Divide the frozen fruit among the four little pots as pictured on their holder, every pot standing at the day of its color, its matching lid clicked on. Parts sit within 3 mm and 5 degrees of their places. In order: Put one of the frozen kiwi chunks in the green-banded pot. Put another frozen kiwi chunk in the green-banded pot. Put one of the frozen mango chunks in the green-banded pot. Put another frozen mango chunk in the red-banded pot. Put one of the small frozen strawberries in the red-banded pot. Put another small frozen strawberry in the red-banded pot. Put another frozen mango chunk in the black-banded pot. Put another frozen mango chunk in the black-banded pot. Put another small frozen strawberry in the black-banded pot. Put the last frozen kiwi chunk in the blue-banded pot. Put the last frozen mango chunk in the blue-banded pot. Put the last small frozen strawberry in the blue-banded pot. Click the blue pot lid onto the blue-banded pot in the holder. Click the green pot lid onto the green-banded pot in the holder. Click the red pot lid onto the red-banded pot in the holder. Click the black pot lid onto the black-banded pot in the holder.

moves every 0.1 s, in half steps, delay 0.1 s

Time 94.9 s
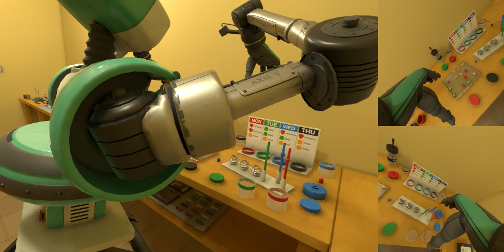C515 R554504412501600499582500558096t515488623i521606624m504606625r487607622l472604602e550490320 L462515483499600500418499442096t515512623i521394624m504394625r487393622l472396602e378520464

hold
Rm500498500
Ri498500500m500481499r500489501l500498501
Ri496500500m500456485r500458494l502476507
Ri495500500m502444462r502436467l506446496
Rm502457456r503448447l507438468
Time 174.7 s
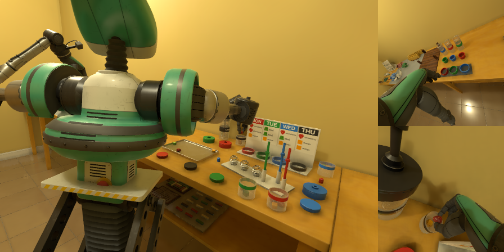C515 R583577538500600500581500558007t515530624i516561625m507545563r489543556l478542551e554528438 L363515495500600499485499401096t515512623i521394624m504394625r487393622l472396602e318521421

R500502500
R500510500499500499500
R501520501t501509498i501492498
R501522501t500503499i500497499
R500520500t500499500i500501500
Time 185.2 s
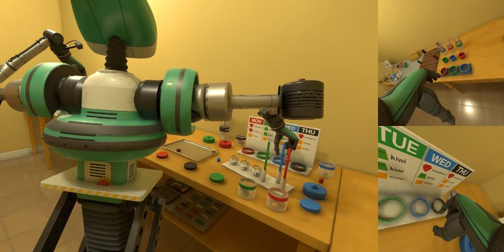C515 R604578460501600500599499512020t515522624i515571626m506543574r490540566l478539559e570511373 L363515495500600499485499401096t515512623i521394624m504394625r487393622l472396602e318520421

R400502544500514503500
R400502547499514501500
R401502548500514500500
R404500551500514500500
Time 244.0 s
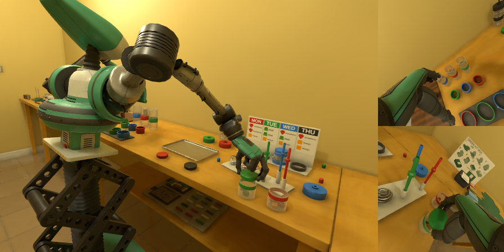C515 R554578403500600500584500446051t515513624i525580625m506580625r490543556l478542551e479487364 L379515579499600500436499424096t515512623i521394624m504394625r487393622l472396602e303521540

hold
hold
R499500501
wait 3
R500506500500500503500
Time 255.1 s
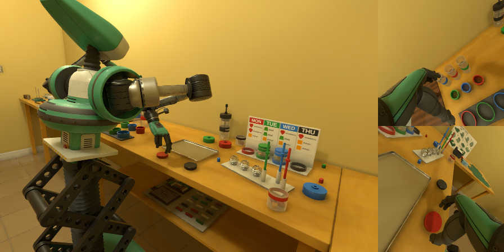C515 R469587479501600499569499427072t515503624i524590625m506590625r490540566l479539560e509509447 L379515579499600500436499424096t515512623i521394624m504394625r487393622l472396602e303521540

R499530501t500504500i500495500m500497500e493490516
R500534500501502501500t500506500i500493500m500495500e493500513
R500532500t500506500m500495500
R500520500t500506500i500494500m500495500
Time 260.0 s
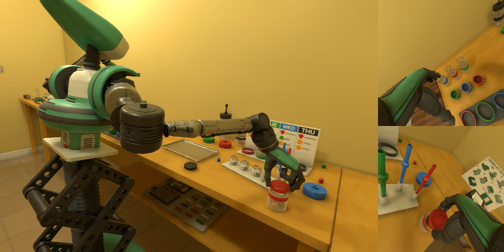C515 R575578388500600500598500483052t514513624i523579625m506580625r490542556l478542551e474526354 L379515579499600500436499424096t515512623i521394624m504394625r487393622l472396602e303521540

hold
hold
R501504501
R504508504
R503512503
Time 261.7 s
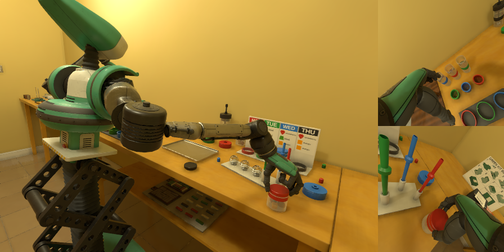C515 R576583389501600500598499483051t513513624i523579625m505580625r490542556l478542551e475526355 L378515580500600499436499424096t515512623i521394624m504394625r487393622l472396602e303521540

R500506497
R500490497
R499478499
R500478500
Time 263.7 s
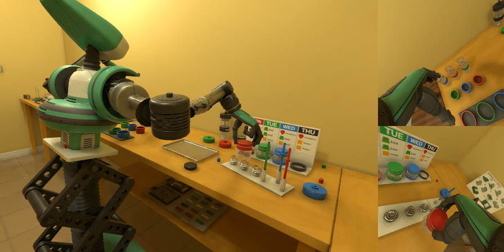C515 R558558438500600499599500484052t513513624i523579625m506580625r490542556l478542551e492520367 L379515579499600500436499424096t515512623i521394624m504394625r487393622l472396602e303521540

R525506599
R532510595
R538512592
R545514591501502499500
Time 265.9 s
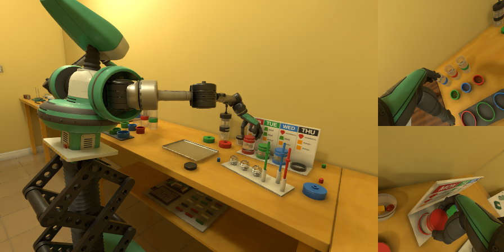C515 R585574503500600499599500484052t513513624i523579625m506580625r490542556l478542551e513516435 L379515580499600499436499424096t515512623i521394624m504394625r487393622l472396602e303521541

hold
hold
R501508501
R503516503
R503520503
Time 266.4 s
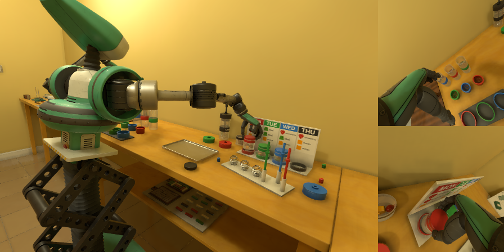C515 R585574503500600499599500484052t513513624i523579625m506580625r490542556l478542551e513516435 L379515579499600500436499424096t515512623i521394624m504394625r487393622l472396602e303521541

R501520501500500497500
R500520497
R500518497500500500500
R500512500
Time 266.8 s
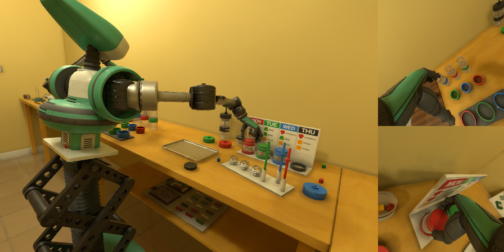C515 R585579503501600499599499484052t513513624i523579625m506580625r490542556l478542551e513518436 L379515580499600499436499424096t515512623i521394624m504394625r487393622l472396602e303521541

R500504500
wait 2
Rt502519498i499491499m500491498
R500502500t501500500i500500501m500499500
Rt500499500i500501500m500501500
Rt500499500i500502500m500502500
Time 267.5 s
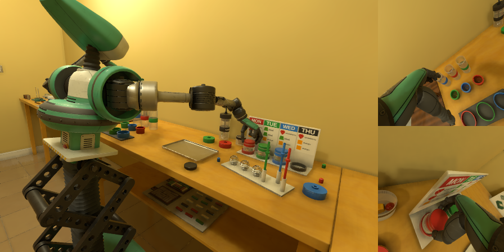C515 R585580503501600499599499484054t513511624i524580626m506581625r490542556l478542551e513518436 L379515579499600500436499424096t515512623i521394624m504394625r487393622l472396602e303521541

Rt500499500i500502500m500502500
R499496499t500499500i500502500m500502500
R497474497t501493500i500507500m500507500r500498502l500499501
R492454492500504500500t501492500i500508500m500510500r500498506l501498505
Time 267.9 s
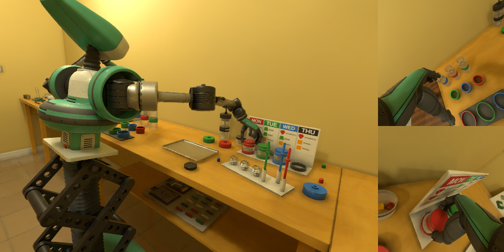C515 R585579503501600499599499484058t513509624i524582626m506583625r490542556l478542551e513518436 L379515580499600499436499424096t515512623i521394624m504394625r487393622l472396602e303521541

R467464465500514500500t501494500m501507500l500499504
R442486436500526500500t501498500m501502500l501498504
R429498424500532500500r500500502l501498503
R424500421501534501500r500500502l501499503e501488422
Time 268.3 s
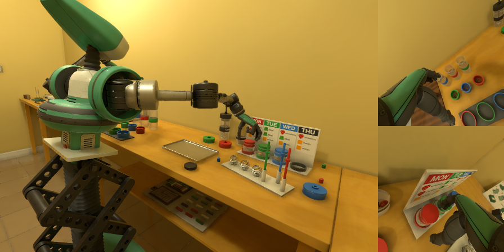C515 R579573496501600499596499474073t514503624i524590626m506591625r490540562l478540555e514515426 L379515580499600499436499424096t515512623i521394624m504394625r487393622l472396602e303521541

R422500422500534503500r500500502
R418500426499534501500r500500502
R414500431499534501500r500500502l500500502
R411500433499536501500r500500502
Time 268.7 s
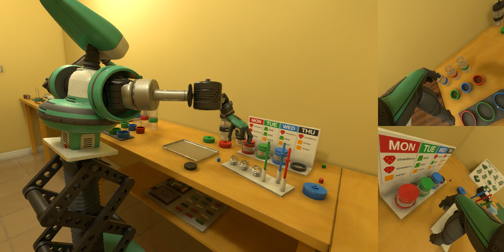C515 R559573478502600500585499448072t515503624i524590626m507590625r490540564l479539558e514514407 L379515579499600499436499424096t515512623i521394624m504394625r487393622l472396602e303521540

R410500438500536503500
R407500443500534503500
R402502448497534503500
R400502453497536503500e494496477
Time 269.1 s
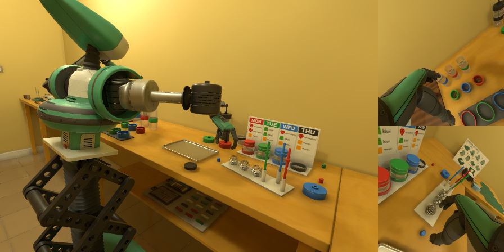C515 R540573465502600501569499428072t515503624i524590626m507590625r490540566l479539560e512515398 L379515579499600499436499424096t515512623i521394624m504394625r487393622l472396602e303521540

R395500460500536503500e496482487
R398500463500534503500e497470494
R410506469497534503500e500474506
R424512474497534503500e503482508
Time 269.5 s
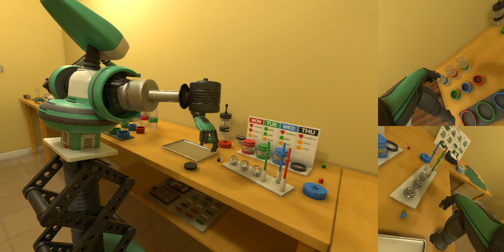C515 R518574456502600500549500413072t515503624i524590626m507590625r490540566l479539560e511510396 L379515579499600499436499424096t515512623i521394624m504394625r487393622l472396602e303521541

R438530480500524503500
R451548484500512503500
R469554489
R486550494
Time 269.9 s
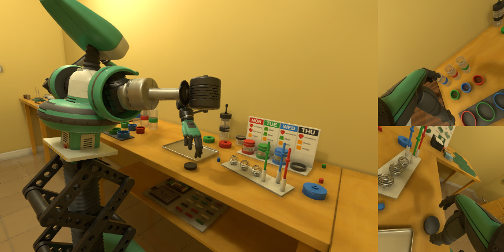C515 R506581452501600500535499406072t515503624i524590626m507590625r490540566l479539560e511511398 L379515579499600499436499424096t515512623i521394624m504394625r487393622l472396602e303521540

R493530499
R497510500
R500500500
hold
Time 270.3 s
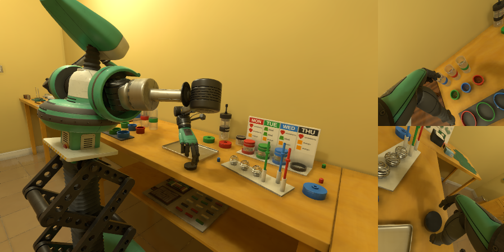C515 R505587452500600500535500406072t515503624i524590626m507590625r490540566l479539560e512512399 L379515579499600500436499424096t515512623i521394624m504394625r487393622l472396602e303521540

R500502500
R500514500
R503528500t500503500i500499500m500497500
R503534500t500505500i500497500m500495500
R500532500m500495500
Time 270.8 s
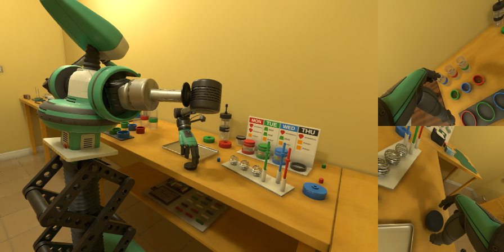C515 R505590452500600500535500406072t515503624i524590626m507590625r490540566l479539560e512513400 L379515579499600500436499424096t515512623i521394624m504394625r487393622l472396602e303521540

R500518500t500505500i500497500m500495500
Rt500505500i500497500m500495500
R500500500i500497500m500495500
Rt500504500i500497500m500495500
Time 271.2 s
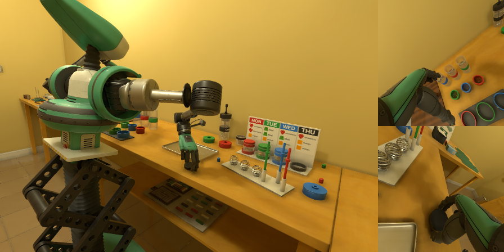C515 R505595452500600500535500406059t515510624i524585626m506583625r490540566l479539560e512514401 L379515579499600500436499424096t515512623i521394624m504394625r487393622l472396602e303521540

Rt500499500i500497500m499500500
Ri500496500
Ri500496500m500501500
R500496500i500496500
R499478499i500495500
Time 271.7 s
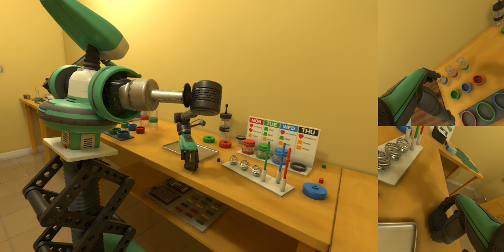C515 R505594452500600500535500406057t515509624i524580626m506582625r490540566l479539560e512514401 L379515579499600499436499424096t515512623i521394624m504394625r487393622l472396602e303521540

R500454500t501513499i500495499m500494499r500500499l500500499
R500436500t502527496i499490498m500488497r500500497l501500497
R500428500t503538492i499485497m500483496
R500438500t502534492i498483497m500485496r500500497e496482487
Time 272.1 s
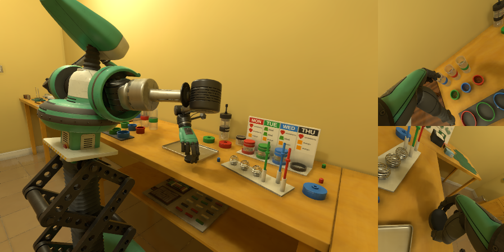C515 R505582452500600500535500406052t515513624i524580625m506580625r490540564l479539557e511512397 L379515579499600499436499424096t515512623i521394624m504394625r487393622l472396602e303521540

R500454500t502535492i498480497m500482496r500500497l501501497e497480494
R500476500497500500500e500488497
Rr500500497e501496501
Rt503536491i498481496r500500497l500500498
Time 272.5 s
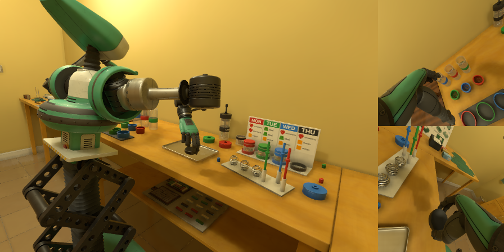C515 R505576452500600499535499406052t515512624i524579626m506579625r490540561l479540555e511509397 L379515580499600499436499424096t515512623i521394624m504394625r487393622l472396602e303521541

hold
Rr500501497l500500498
hold
hold
Rr499501499l500501499
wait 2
Rt504536491r500501499l500501499 B502496500
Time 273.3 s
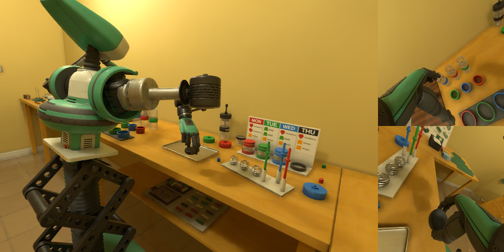C515 R505576452500600499535499406052t515512624i525578626m506579625r490542557l479541552e511509397 L379515579499600500436499424096t515512623i521394624m504394625r487393622l472396602e303521541

B507485500
B514471500
B519460500
R513508496 B521456499
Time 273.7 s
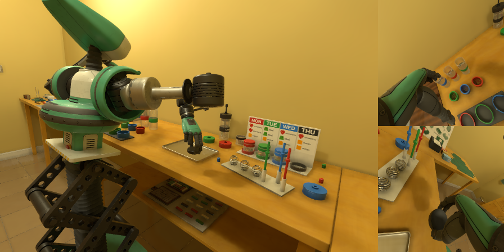C515 R513575450501600499535498406052t516512625i525578626m506579625r490542556l478541551e522509394 L386515578500600499436500424096t515512623i521394624m504394625r487393622l472396602e315521538

B519459499
B515469500
B508483501
hold
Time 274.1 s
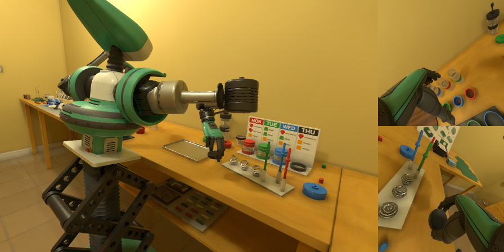C515 R531577444500600499535499406052t516512625i525578626m506579625r490542556l478541551e536509390 L406515572499600500435499424096t515512623i521394624m504394625r487393622l472396602e328521534

hold
hold
hold
hold
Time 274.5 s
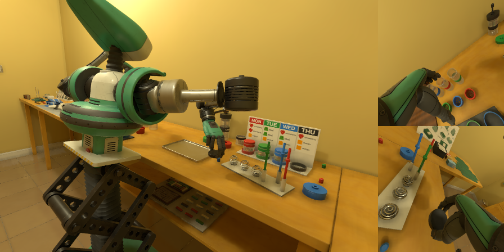C515 R530576445501600499535499406052t516512625i525578626m506579625r490542556l478541551e537509390 L404515573500600499436499424096t515512623i521394624m504394625r487393622l472396602e329521534

hold
hold
hold
hold
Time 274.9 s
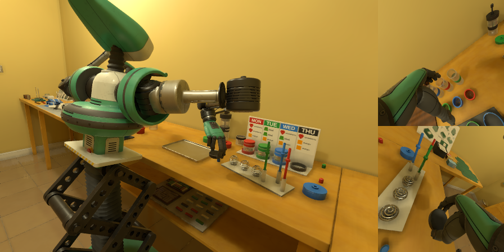C515 R531576444500600499535499406052t516512625i525578626m506579625r490542556l478541551e537509390 L406515572499600500436499424096t515512623i521394624m504394625r487393622l472396602e330521534

R500500503500498500500
R504502521500492500500
R508502542501482501500
R510500564501474501500
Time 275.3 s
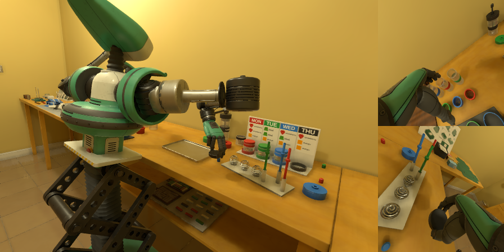C515 R532576448500600499539499408052t516512625i525578626m506579625r490542556l478541551e538508394 L406515572499600500436499424096t515512623i521394624m504394625r487393622l472396602e330521534

R511500576503468500500
R514502582503466500500
R515504583500464500500
R515502583500464500500e500480568
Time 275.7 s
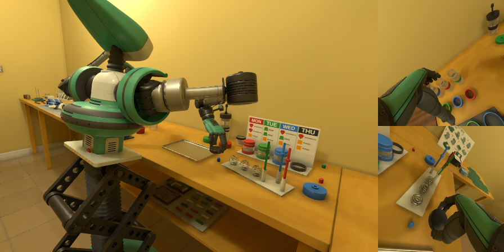C515 R534577464500600500560500420052t516512625i525578626m506579625r490542556l478541551e540505409 L406515573499600500436499424096t515512623i521394624m504394625r487393622l472396602e329521534

R514502582503464500500
R517500582503464500500
R518502581501466499500
R521502581501466499500
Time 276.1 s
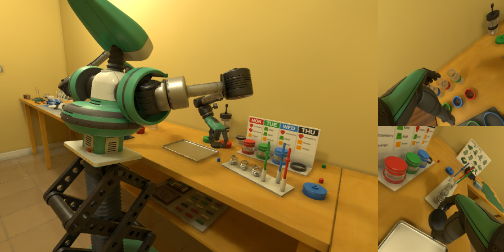C515 R538577482499600499579500439052t516512625i525578626m506579625r490542556l478541551e539503422 L406515572499600500436499424096t515512623i521394624m504394625r487393622l472396602e329521534

R523502582501464499500
R525500579503464500500
R527500578503464500500
R530500575501464499500
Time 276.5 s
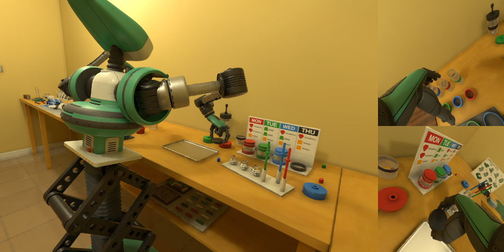C515 R543578500499600499592500462052t516512625i525578626m506579625r490542556l478541551e537503432 L406515573499600500436499424096t515512623i521394624m504394625r487393622l472396602e329521534

R534500574501466499500
R542498571503466500500
R548498568503464500500
R557498562501464499500
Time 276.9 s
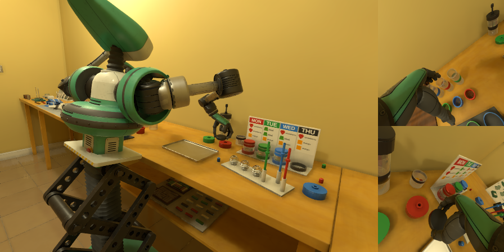C515 R549578514500600499599500484052t516512625i525578626m506579625r490542556l478541551e536504437 L406515573499600500436499424096t515512623i521394624m504394625r487393622l472396602e329521534

R562498557501464499500
R568498551501466499500
R571498545501466499500
R571498540503466500500
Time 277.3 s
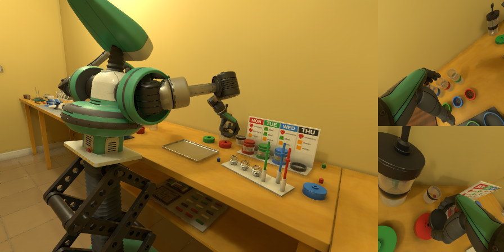C515 R564577528500600499599500513052t516512625i525578626m506579625r490542556l478541551e534507443 L406515573499600500436499424096t515512623i521394624m504394625r487393622l472396602e329521534

R568496534503466500500
R562498526501470499500
R555498521501474499500
R545498517503478497500
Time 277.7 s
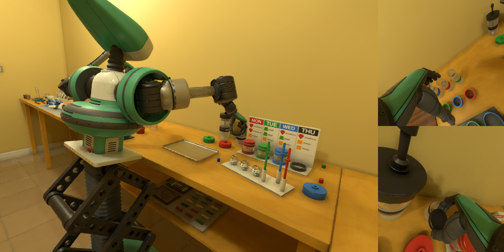C515 R576577535500600499594501535052t516512625i525578626m506579625r490542556l478541551e533510445 L406515572499600500436499424096t515512623i521394624m504394625r487393622l472396602e329521534

R538498513503482497500
R523498506501490499500
hold
hold
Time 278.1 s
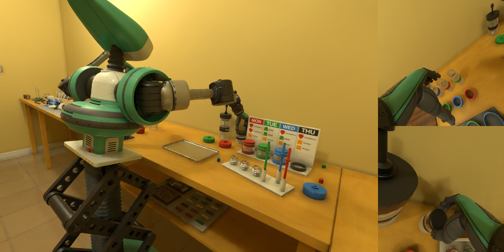C515 R584577538501600499588500547052t516512625i525578626m506579625r490542556l478541551e532513447 L406515573499600500436499424096t515512623i521394624m504394625r487393622l472396602e329521534

hold
R497506503
R496512504
R497516503
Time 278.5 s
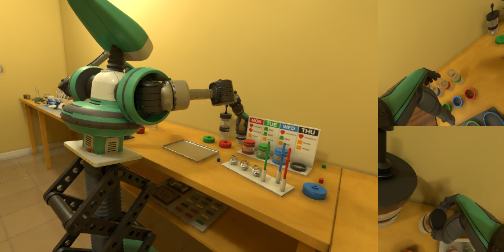C515 R583578539501600500588499547052t516512625i525578626m506579625r490542556l478541551e532514448 L406515572499600500436499424096t515512623i521394624m504394625r487393622l472396602e329521534

R500516500
R500516500
R501516499
R500518500
